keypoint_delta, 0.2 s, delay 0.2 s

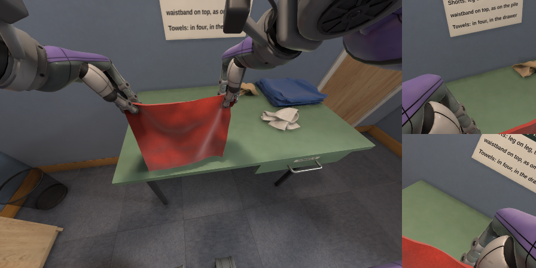R 54 179 264, -14 99 2, -16 -4 99, 0, tips 13 38 125, 23 48 125, 5 50 127, -13 47 122. L -143 171 233, 42 90 11, 15 4 -99, 0, tips 14 -37 125, 21 -51 126, 4 -49 126, -12 -47 122. Base. Head -9 49. Camera 1246, 0 75 66, 100 0 0

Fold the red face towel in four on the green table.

R501536502502499486502502486t504521493i497489496m500492496r500500500 L500533502501500482500503491t503477491i499513494m501508496r500499500 B500500500
